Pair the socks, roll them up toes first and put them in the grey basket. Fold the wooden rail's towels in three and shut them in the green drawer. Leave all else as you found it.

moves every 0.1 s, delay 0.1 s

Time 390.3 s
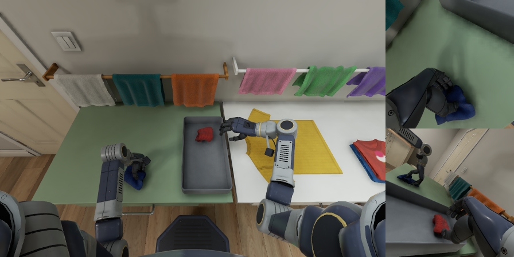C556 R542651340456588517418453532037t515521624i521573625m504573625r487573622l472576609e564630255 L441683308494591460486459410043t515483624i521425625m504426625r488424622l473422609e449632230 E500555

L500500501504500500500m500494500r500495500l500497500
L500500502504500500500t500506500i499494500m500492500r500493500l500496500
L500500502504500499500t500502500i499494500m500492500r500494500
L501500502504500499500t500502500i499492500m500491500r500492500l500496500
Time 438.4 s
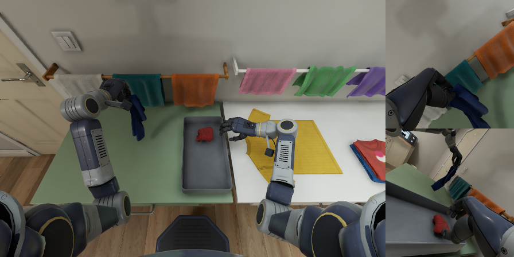C556 R542651340456588517418453532037t515521624i521573625m504573625r487573622l472576609e564630255 L437613361503591542494542409000t517457623i516442627m505447625r487452622l472450610e445629260 E500555

Li504521492
hold
hold
Lt499476488
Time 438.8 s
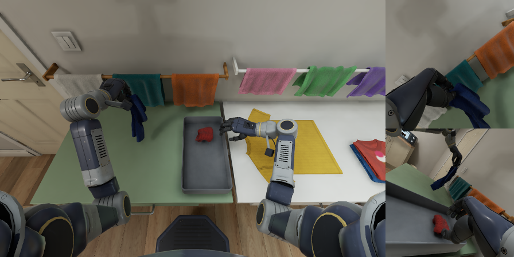C556 R542651340456588517418453532037t515521624i521573625m504573625r487573622l472576609e564630255 L437613361503591542494542409000t520457623i521442627m505448625r487453622l472450610e445629260 E500555

hold
hold
hold
hold
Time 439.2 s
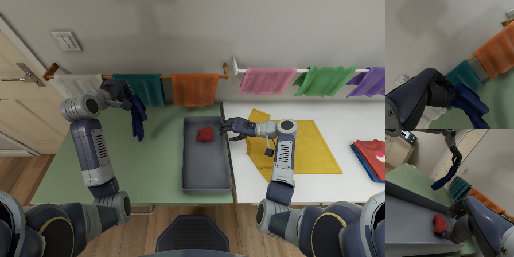C556 R542651340456588517418453532037t515521624i521573625m504573625r487573622l472576609e564630255 L437613361503591542494542409000t520457623i522442627m505449624r487453622l472450610e445629260 E500555

hold
hold
hold
hold
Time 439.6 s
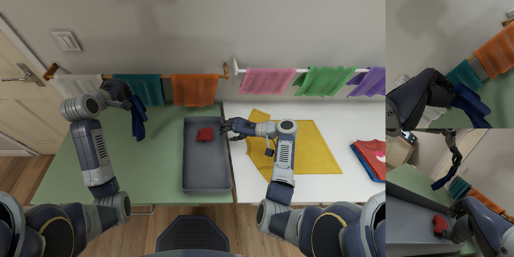C556 R542651340456588517418453532037t515521624i521573625m504573625r487573622l472576609e564630255 L437613361503591542494542409000t520457623i522442627m505449624r487453622l472450610e445629260 E500555

hold
hold
hold
hold
